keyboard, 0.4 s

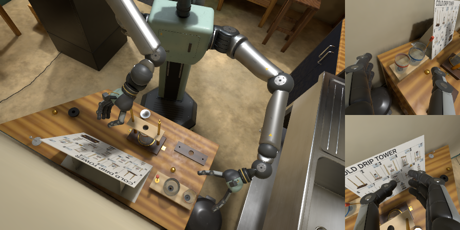R -190 714 336, -57 69 -44, -64 -3 77, 25, tips 0 -22 145, 23 21 147, 0 21 147, -23 21 147. L 230 871 100, -83 48 -29, -37 -8 93, 126, tips 0 76 145, 23 -74 147, 0 -74 147, -23 -74 147. Base. Camera 1039, 8 89 46, 100 -9 0

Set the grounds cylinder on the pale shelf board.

L> a12 f5 s7 k3 e4 l4
